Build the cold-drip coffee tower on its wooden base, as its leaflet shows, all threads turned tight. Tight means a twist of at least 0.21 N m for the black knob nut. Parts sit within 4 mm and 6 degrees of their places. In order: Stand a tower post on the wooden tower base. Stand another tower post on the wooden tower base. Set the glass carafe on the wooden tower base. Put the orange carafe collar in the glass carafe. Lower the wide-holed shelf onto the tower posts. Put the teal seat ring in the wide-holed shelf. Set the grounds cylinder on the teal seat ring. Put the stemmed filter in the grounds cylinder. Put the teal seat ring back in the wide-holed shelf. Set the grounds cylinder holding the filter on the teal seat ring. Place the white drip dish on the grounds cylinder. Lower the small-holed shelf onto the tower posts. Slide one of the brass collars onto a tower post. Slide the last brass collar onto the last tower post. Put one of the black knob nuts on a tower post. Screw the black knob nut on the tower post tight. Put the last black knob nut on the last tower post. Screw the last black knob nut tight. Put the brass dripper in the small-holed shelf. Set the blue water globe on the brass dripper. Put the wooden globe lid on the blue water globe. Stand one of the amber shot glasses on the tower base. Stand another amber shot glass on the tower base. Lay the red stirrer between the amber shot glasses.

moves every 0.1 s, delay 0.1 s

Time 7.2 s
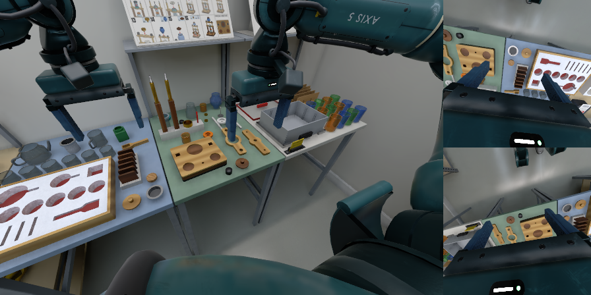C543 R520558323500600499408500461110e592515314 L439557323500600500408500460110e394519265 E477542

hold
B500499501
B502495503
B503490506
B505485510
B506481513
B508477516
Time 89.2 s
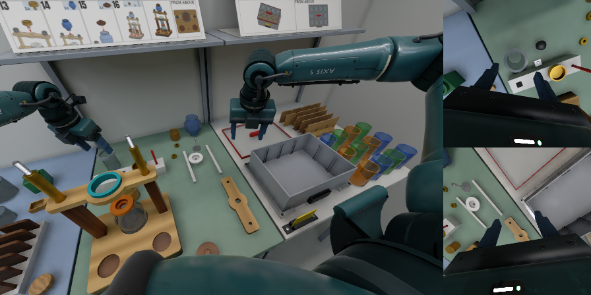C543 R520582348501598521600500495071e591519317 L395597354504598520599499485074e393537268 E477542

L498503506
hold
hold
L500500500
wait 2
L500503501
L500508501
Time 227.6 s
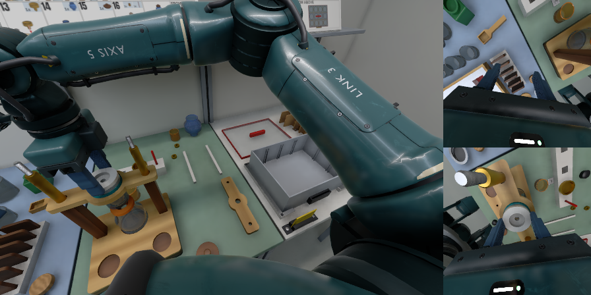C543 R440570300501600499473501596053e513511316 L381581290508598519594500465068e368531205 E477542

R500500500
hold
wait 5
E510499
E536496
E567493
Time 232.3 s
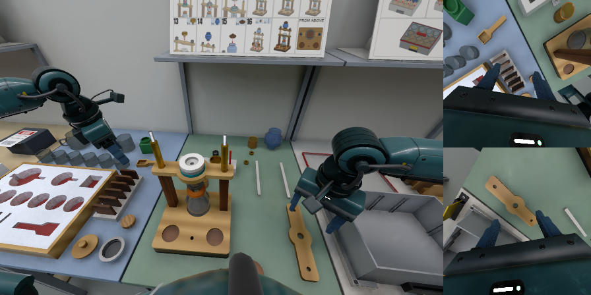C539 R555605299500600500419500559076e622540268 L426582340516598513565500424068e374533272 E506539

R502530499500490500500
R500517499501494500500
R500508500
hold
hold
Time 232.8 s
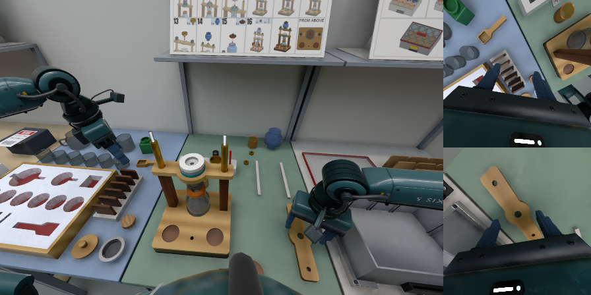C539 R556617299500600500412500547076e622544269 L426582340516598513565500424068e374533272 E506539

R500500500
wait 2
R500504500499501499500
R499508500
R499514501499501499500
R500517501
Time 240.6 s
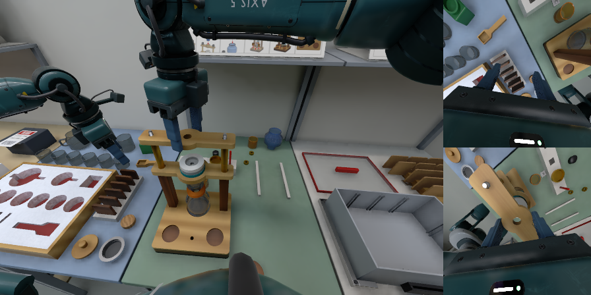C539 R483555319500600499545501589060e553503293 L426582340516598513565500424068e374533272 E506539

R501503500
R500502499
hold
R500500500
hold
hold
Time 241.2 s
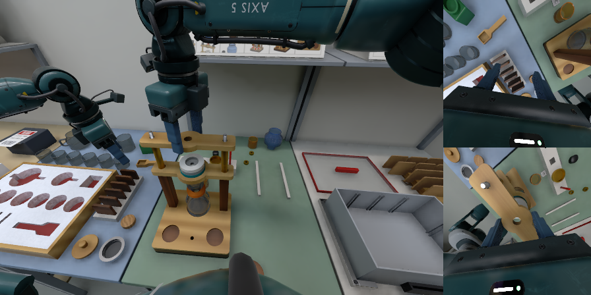C539 R483555319500600499545501589060e553503293 L426582340516598513565500424068e374533272 E506539

hold
hold
hold
R500500500500500500510
hold
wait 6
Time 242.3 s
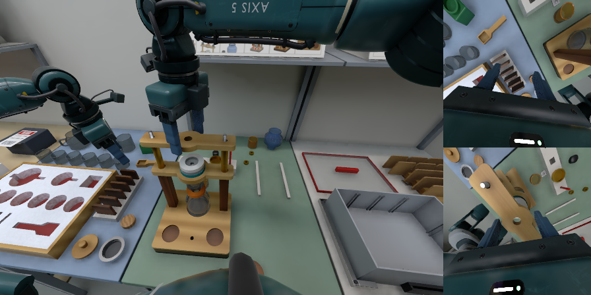C539 R483555319500600499545501589070e553503293 L426582340516598513565500424068e374533272 E506539

hold
R500494500
R500487500
R501476500500501500500
R504468501500503500500
R513466503500505500500
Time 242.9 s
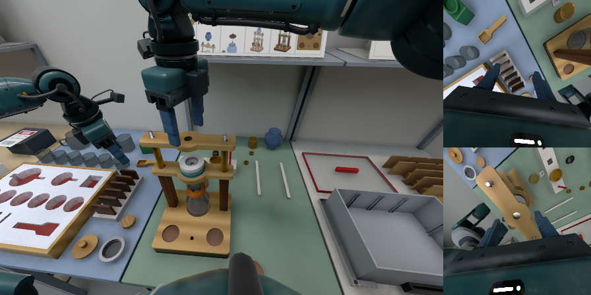C539 R484544319499600499548501588070e553500291 L426582340516598513565500424068e374533272 E506539

R523470505500505500500
R536479508500506500500
R545488510500508499500
R551495512500509499500
R553498511500509500500
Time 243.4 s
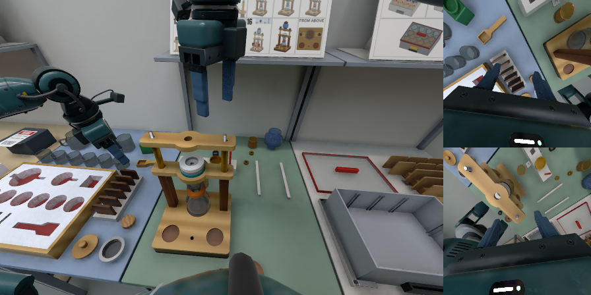C539 R504536323500600500558501582070e567497288 L426582340516598513565500424068e374533272 E506539

R554499508500510500500e542500489
R554498505500510499500
R550499503500510499500
R545502503500509500500
R532505502500507500500
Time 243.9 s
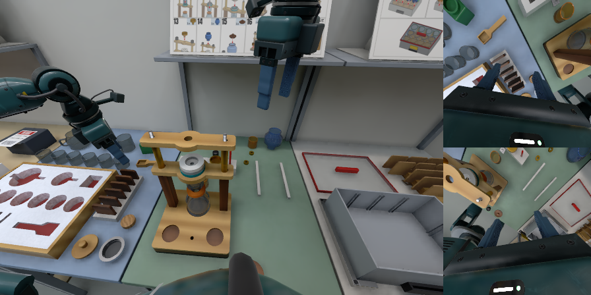C539 R533536326499600500572501569070e588498282 L426582340516598513565500424068e374533272 E506539

R518508501500505499500
R507506500
hold
hold
hold
B500500507
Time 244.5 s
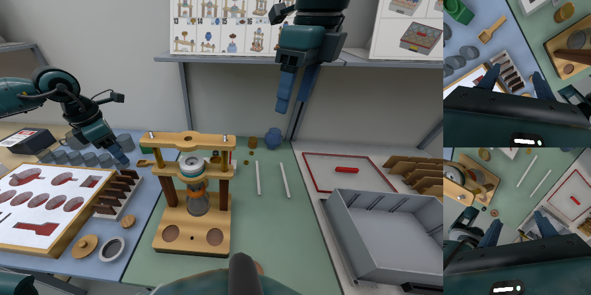C539 R536538326500600500575500567070e592499281 L426582340516598513565500424068e374533272 E506539

B500500519
R499500500 B500500534
B500500548
B500500559
B500500566
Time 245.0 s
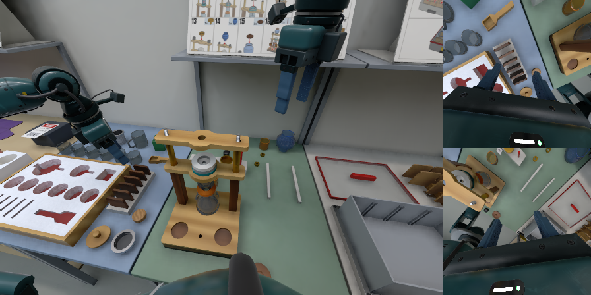C539 R536538326500600500574500567070e592499281 L426582340516598513565500424068e374533272 E506539

B500500571
B500500573
B500500571
B500500567
B500500559
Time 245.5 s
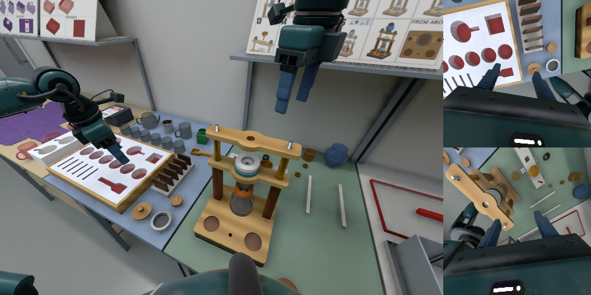C539 R536538326500600500575500567070e592499281 L426582340516598513565500424068e374533272 E506539

B500500548
B500500534
B500500520
hold
hold
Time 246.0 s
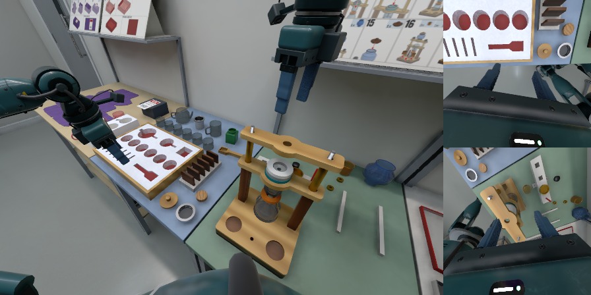C539 R536538326500600500575500567070e592499281 L426582340516598513565500424068e374533272 E506539

hold
hold
hold
R502497501500500500468
R506495504
R513502509500499500500
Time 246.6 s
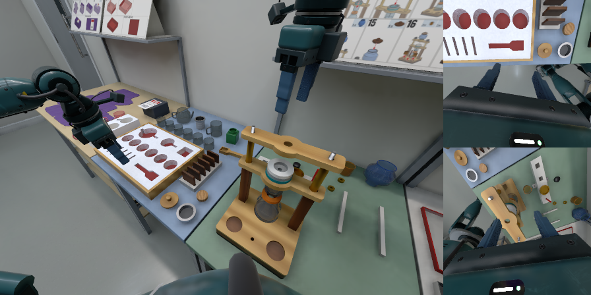C539 R536537326500600500574500567061e592499280 L426582340516598513565500424068e374533272 E506539

R520514513500498500500
R526528514500497500500
R529537513500495500500
R530543508500494500500
R529545502500494500500
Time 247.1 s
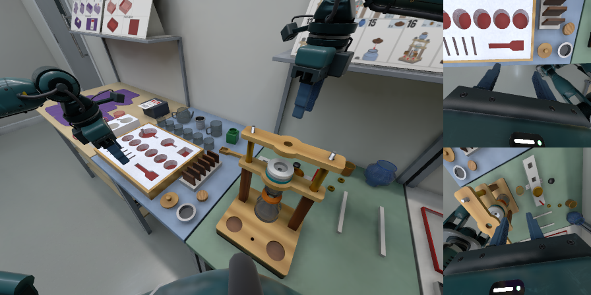C539 R550552333500600500570500572038e601509280 L426582340516598513565500424068e374533272 E506539

R527546496500494500500
R526546493500493500500e524520488
R525547491500492500500e522519487
R525547491500491500500
R527545493500491500500
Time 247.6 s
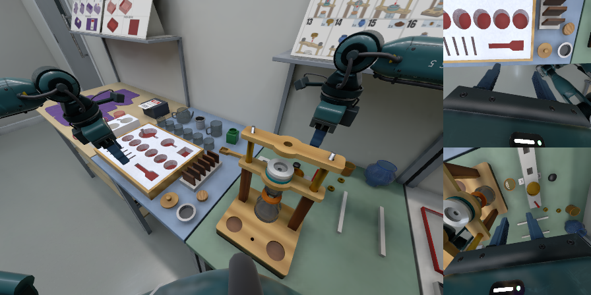C539 R564577330500600500559500581038e614521274 L426582340516598513565500424068e374533272 E506539

R531543496500490500500
R535539501500489500500
R539535507500489499500
R542528515500489499500
R545521521500488500500
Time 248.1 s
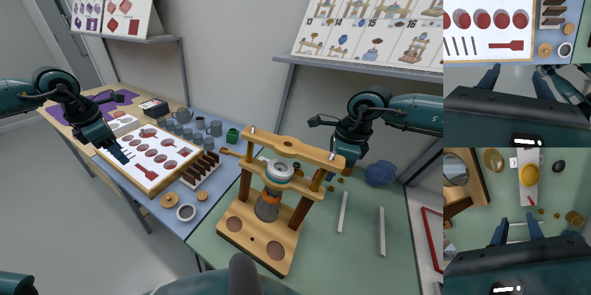C539 R583597332500600500542500591038e621532269 L426582340516598513565500424068e374533272 E506539

R546514525500487500500e499507503
R545511528501486499500e495505509
R542514529501485499500
R539520527500484499500
R531528521500485499500
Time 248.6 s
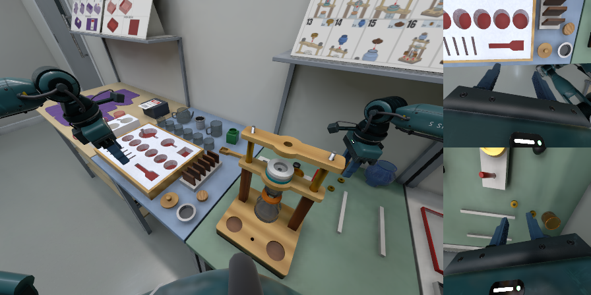C539 R605605344500600500520501598038e618537274 L426582340516598513565500424068e374533272 E506539

R521531515501486500500
R510526509501490500500
R503517504501494499500
R500508502500497499500
R500503500
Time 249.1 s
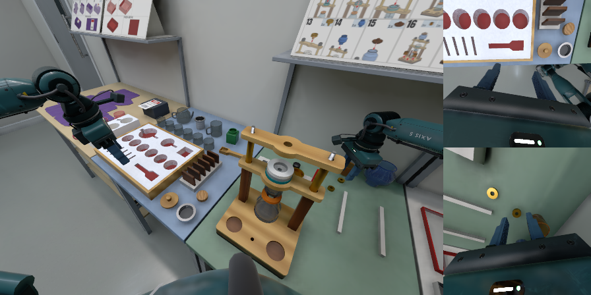C539 R613618350500600500501500600038e615543278 L426583340516598513565500424068e374533272 E506539

hold
hold
R500500500
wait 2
R500504500
R500507499
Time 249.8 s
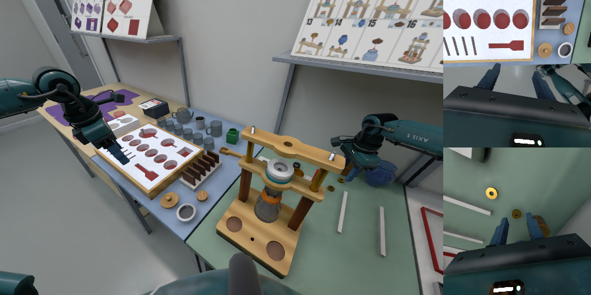C539 R613619350500600500501500600038e615544278 L426583340516598513565500424068e374533272 E506539

R500512499
R501515499
R501514500
R500509500
hold
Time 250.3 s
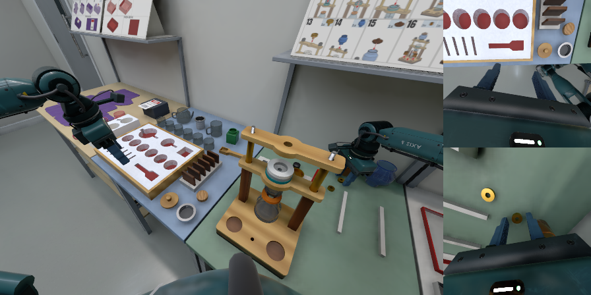C539 R613625350500600500501500600038e614547279 L426583340516598513565500424068e374533272 E506539

hold
R500500500500500501474
hold
hold
hold
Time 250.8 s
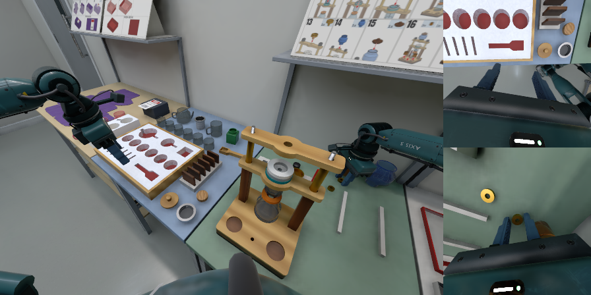C539 R613625350499600500501500600020e614547279 L426583340516598513565500424068e374533272 E506539

hold
hold
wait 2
R500494500
R500486500
R500473498500501500500
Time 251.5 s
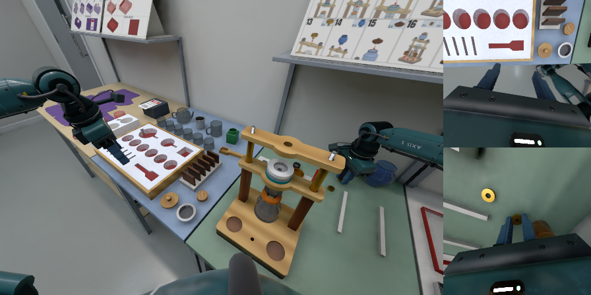C539 R613622350499600500501500600020e615546278 L426583340516598513565500424068e374533272 E506539

R501465493499503500500
R501465484500503500500
R501473475500503500500e518483476
R502486464500503500500e522488466
R501496456499503500500e523496460
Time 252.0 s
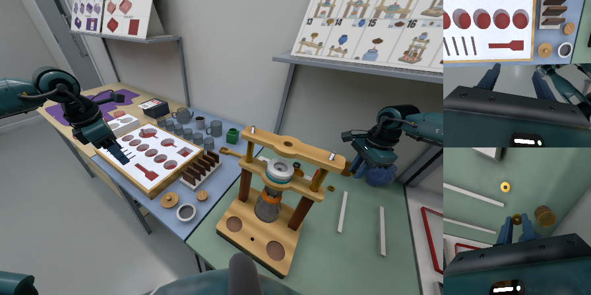C539 R614608339500600500506500600020e623537266 L426583340516598513565499424068e374533272 E506539

R495494453499504500500e521499458
R487486454499504501500e517496459
R481477458500504501500
R477471462499504500500
R475466467499505500500
